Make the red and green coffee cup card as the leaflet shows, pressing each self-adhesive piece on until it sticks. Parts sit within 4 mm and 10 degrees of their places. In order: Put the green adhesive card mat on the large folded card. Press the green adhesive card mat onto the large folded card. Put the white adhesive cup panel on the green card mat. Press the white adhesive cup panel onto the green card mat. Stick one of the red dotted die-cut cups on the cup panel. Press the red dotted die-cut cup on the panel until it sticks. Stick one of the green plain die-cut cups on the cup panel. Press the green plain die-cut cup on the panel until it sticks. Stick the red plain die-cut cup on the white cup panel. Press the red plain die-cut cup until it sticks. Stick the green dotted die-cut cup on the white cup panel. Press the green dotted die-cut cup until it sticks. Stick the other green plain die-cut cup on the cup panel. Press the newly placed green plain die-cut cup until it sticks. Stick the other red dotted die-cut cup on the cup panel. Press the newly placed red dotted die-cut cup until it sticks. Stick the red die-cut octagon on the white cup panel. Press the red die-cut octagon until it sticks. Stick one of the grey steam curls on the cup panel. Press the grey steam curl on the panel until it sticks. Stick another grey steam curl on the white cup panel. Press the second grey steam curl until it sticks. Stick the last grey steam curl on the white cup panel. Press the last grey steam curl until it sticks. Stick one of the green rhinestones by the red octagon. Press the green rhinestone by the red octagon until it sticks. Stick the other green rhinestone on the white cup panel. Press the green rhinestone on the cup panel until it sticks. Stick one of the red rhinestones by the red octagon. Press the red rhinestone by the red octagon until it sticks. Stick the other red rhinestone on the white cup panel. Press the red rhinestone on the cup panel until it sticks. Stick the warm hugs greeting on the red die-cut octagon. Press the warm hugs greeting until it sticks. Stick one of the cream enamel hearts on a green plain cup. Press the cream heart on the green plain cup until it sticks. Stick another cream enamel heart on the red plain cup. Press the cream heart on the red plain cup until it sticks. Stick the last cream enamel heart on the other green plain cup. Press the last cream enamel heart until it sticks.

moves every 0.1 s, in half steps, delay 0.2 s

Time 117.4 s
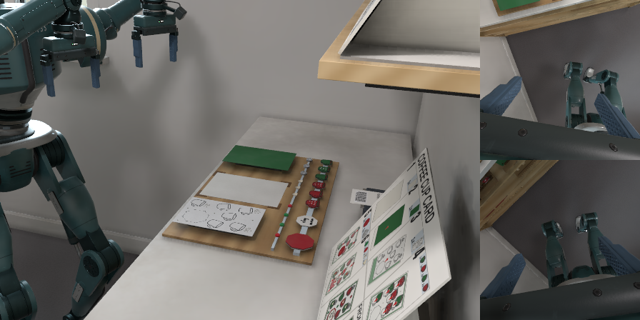C524 R403581533500600499434499425110e371550470 L445572582500600500434500425110e438525656

hold
B502502505
B507506516
B514512532
B521518547
B525523558
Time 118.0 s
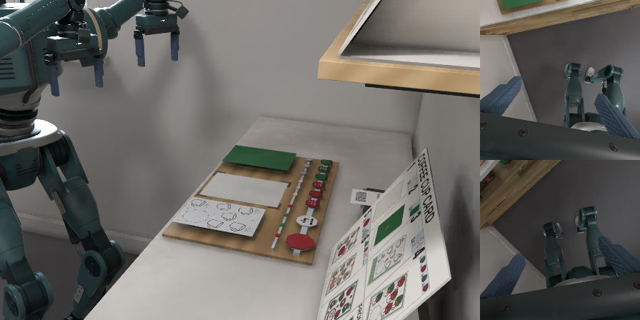C524 R406581535500600499436499423110e375550471 L446572585500600500436500423110e438525658

B528526565
B529527568
B529527568
B527525563
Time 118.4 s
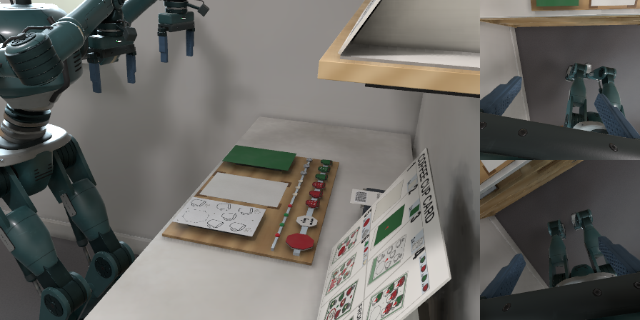C524 R427581548500600499451499413110e405550478 L458572605500600500451500413110e436525673

B523522555
B518516542
B512510528
B505504512
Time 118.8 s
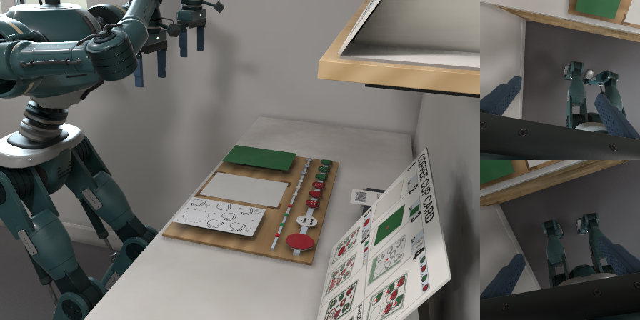C524 R446582566500600499468499405110e438550493 L466572627500600500468500405110e431525691

hold
hold
L500500500 B501500501
L507506502499496498500
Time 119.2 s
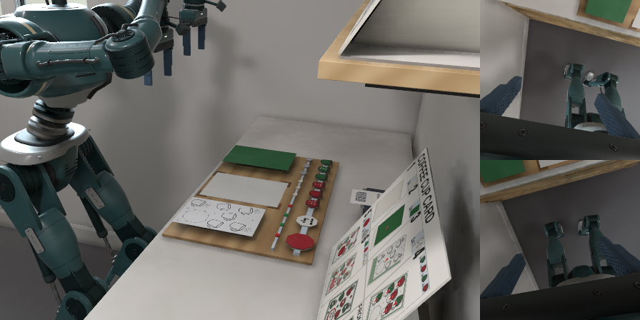C524 R449581569500600499471499404110e446550498 L466572631500600500471500404110e429525695

L517516507496486495500
L524528509493478492500
L531538512492470488500
L541550512490462486500e506560521
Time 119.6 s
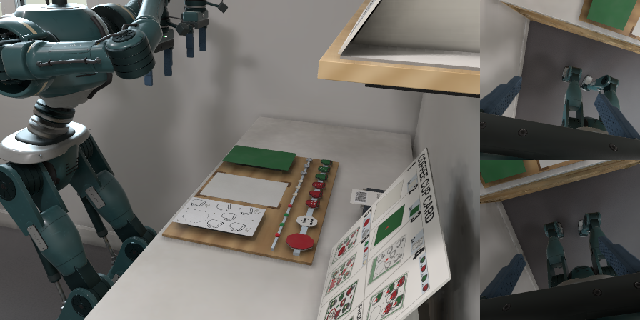C524 R449581569500600499471499404110e447550498 L469574631502600499478499402110e429526696

L547558509487454485500e511574522
L547566504482450482500e506588521
L548570494478448482500
L546572480473448481500
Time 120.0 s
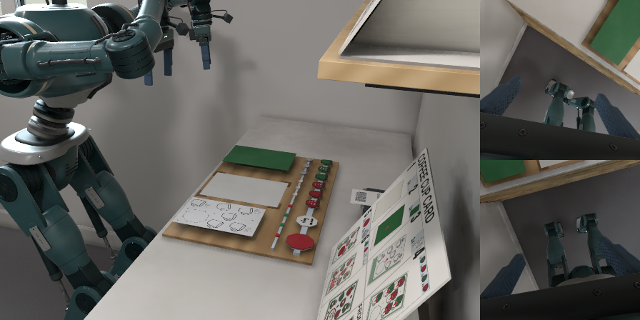C524 R449581569500600499471499404110e447550498 L478586634514599492508491401110e430539701

L544572466468448483500e509610501
L539564448463452482500e507614496
L530554434459454483500e508612485
L525542423456458486500e509606476
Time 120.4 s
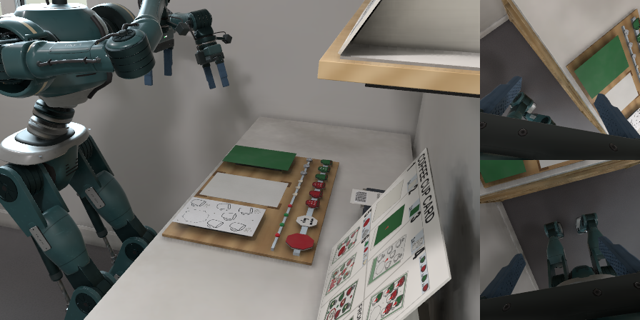C524 R449581569500600499471499404110e447550498 L488602629532593480543467416110e432561703

L517528418455464489500e509596468
L509516414455470491500e508588466
L503504415456476493500e506578465
L499494423458480494500e504564465
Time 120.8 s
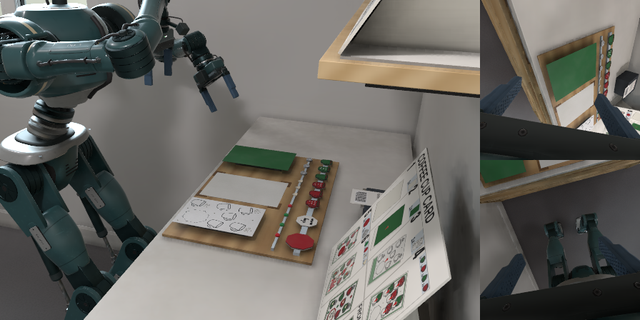C524 R449581569500600499471499404110e447550498 L493610612549580464560440447110e434584698

L495490435465486494500e501550470
L493488450472490496500e501538475
L496490466480494498500e501526483
L499494482489498499500
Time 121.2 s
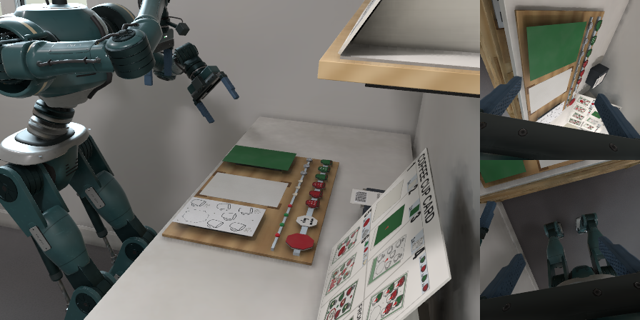C524 R449581569500600499471499404110e447550498 L492609596558565450562426475110e435598690

hold
hold
hold
hold
R523508485504510501460e489488472 L498522501500500500460
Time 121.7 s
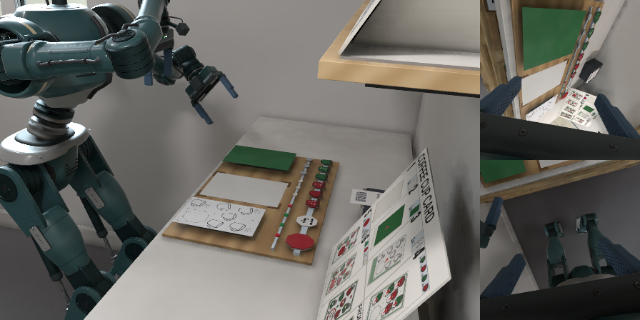C524 R449581569500600499471499404110e447550498 L492608593559561447562424482110e435602688

R546518467509522501460e477476444 L494544502500500500460
R566526448513534500460e469490426 L494562502502500499460
R575534437516540499460e468520424 L496572501502500499460
R578540432518542499460e468538428 L504578499500500500460
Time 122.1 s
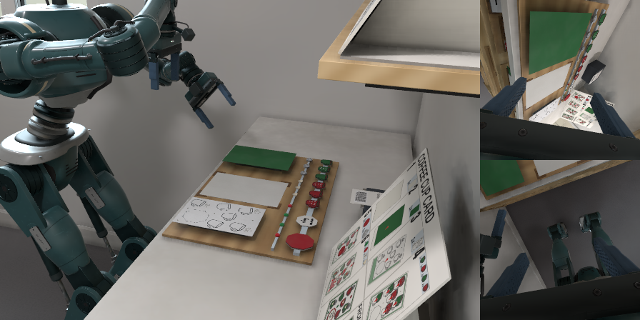C524 R455584564500600503461503408093e444547493 L491614593559561447562424482092e432603688

R577544430519542500460 L510576497500500500460
R574544429517542501460 L514558498500500500460
R574546429516542499460 L514538498500500500460
R573546432516542499460 L508520498
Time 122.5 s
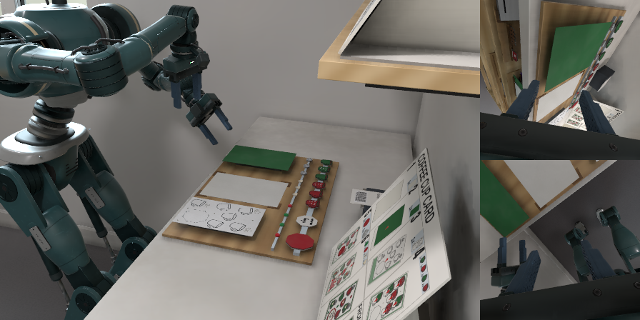C524 R472593549502599517434514426057e437554477 L492631593559561447562424481056e425607688

R573546430516542499460e472546469 L503508497
R573548430516542499465
R573550430516542499500
R571550430516542499500
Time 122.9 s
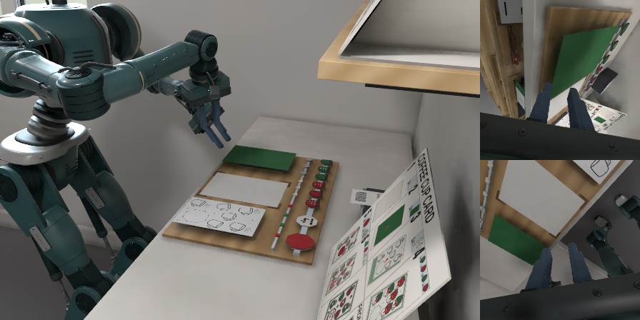C524 R488604534509596527414522453021e430563468 L494635592559561447562424481021e424610686

R569550433516542499500
R569554433518544499500
R569556433518544499500
R567560433516542499500
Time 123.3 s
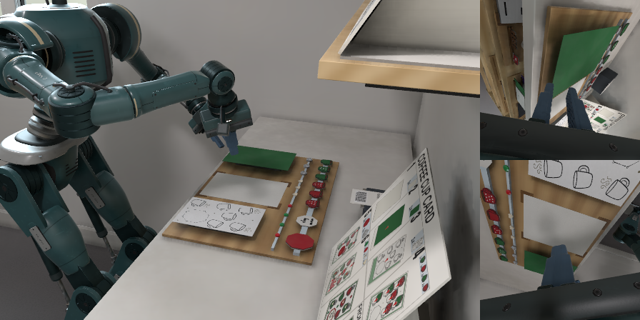C524 R503615518519592534404525485000e427571465 L494634592559561447562424481021e424610686

R562562441516540499500
R546556459512532498500
R526544475508522500500
R512524492506512498500
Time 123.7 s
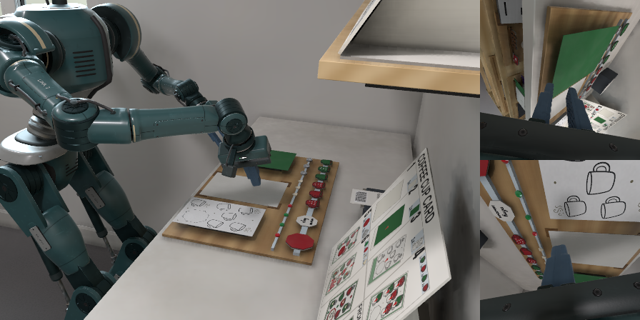C524 R516629504530588538405525519000e426578467 L494634593559561447562424481021e424610686

R506508498502506499500
hold
hold
hold
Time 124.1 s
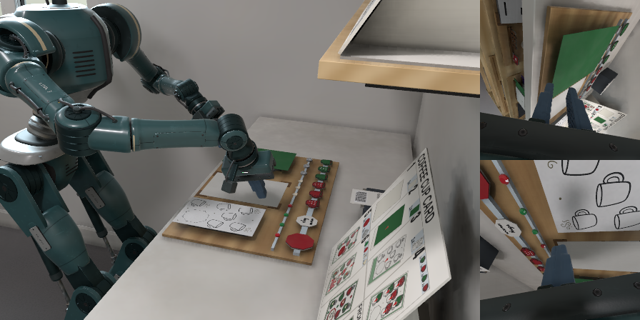C524 R519634502534586538407524527000e427582469 L494634592559561447562424481021e424610686

hold
L510522499
L520540496
L521532494
L517516495
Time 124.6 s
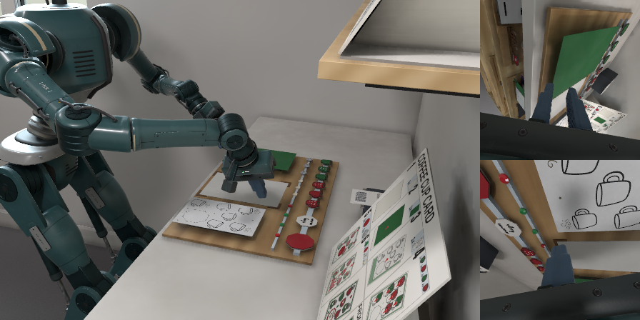C524 R519633502534586538407524527000e427581469 L495636592559561447562424481021e424610686

R500500500 L517506495
L515500495
L510492497
L504484499
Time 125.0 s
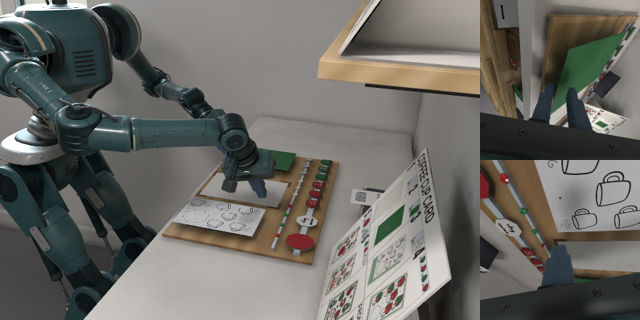C524 R519633502534586538407524527000e427581469 L499641591559561447562424482021e426613683

L504478499499500498500
L506482498499500498479
L504490499
hold
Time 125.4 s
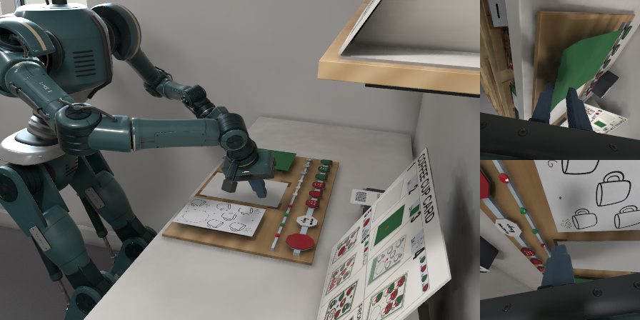C524 R519633502534586538407524527000e427581469 L501638591559561447562424482021e428612682

hold
hold
hold
L500498500501500502500
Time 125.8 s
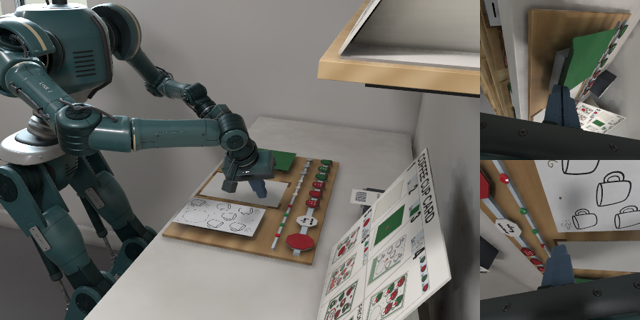C524 R519634502534586538407524527000e427581469 L501637591560560447562423482000e428612682

L506482498502500508500
L511464496505500515500
L525454492508500525500
L538452488509500531500
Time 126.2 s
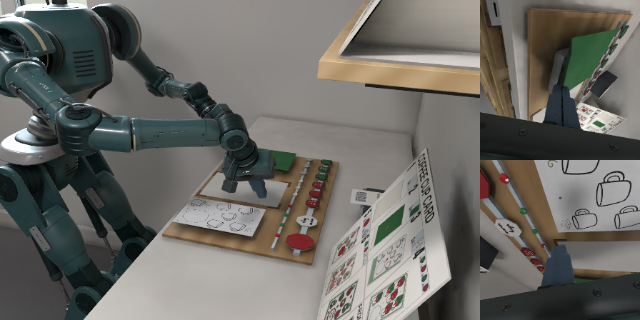C524 R519634502534586538407524527000e427581469 L502635591558562448564425481000e430611682

L554440484510500533500
L561426481511500534500
L565414480511500534500
L567412480511500534500
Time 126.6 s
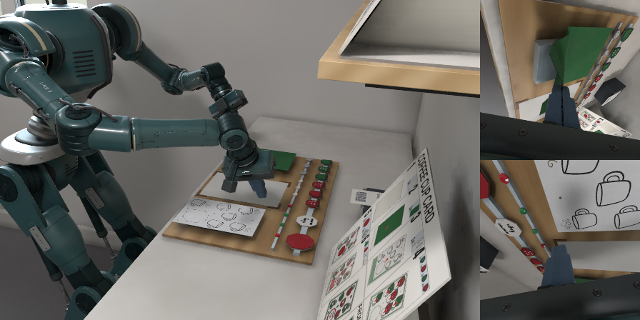C524 R519634502534586538407524527000e427581469 L509624588543577452578442477000e447607674

L567414480510500533500
L563416481509498531500
L562424483510498524500
L561436479507500517500
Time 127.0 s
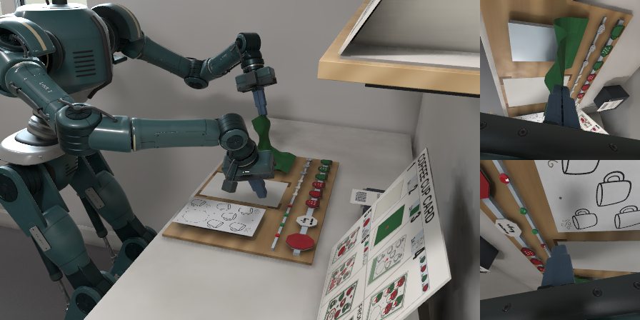C524 R519634502534586538407524527000e427581469 L522608585523587457589464474000e469594656

L539460457503500510500
L516482430e514474431
L501500414
L490508407
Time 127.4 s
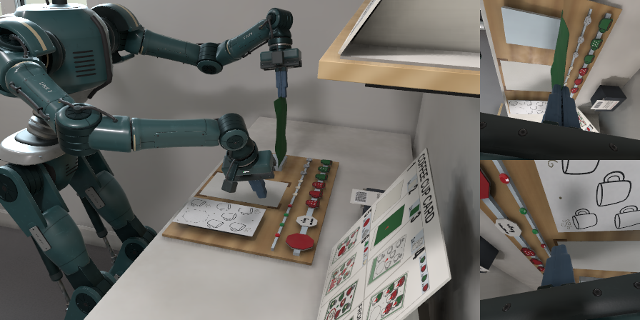C524 R519634502534586538407524527000e427581469 L535592578506592462594482472000e480578639

L486510406
L486514412
L485518431499500498500
L482524453
